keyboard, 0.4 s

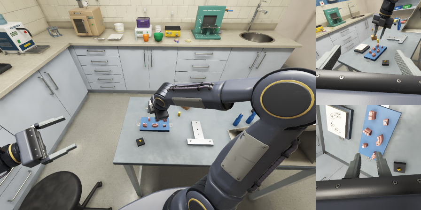R -10 506 444, -18 90 39, 29 42 -86, 30. L -321 396 262, 79 7 61, 57 29 -77, 110. Base. Camera 643, 0 70 71, 100 0 0

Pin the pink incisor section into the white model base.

R> a5 f11 w11 i8 q33 l15
